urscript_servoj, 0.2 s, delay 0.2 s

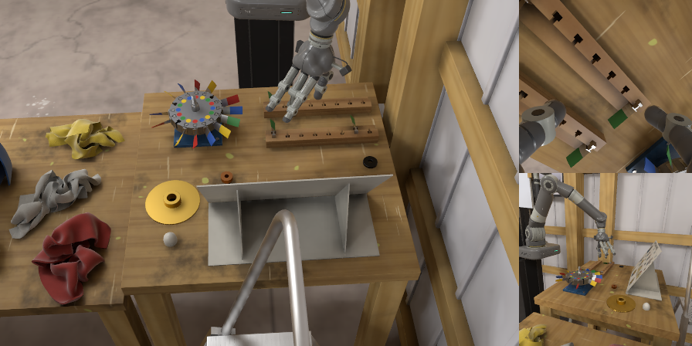R joints 13 28 46 108 -58 64 74, 570 169 134, 17 -14 -98, 77 -60 22, 83, tips 0 -54 176, 30 125 157, 0 53 178, -30 122 159. Torso joints 749. Base. Camera 1717 162 1217, -63 -7 -77, -8 100 -3
servoj([0.2265, 0.4933, 0.8065, 1.8794, -1.0087, 1.1140, 1.2948])
rq_move(115)
set_thumb([0.000, -0.054, 0.176])
set_index([0.030, 0.125, 0.157])
set_middle([0.000, 0.053, 0.178])
set_ring([-0.030, 0.122, 0.159])
set_torso([0.749])
set_base([0.000, 0.000, 0.0000])

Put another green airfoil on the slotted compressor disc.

servoj([0.1244, 0.6000, 0.8889, 1.8838, -1.1213, 0.9966, 1.0309])
set_thumb([0.000, -0.055, 0.176])
set_index([0.030, 0.124, 0.158])
set_middle([0.000, 0.052, 0.178])
set_ring([-0.030, 0.125, 0.157])
set_base([0.000, 0.000, 0.0001])
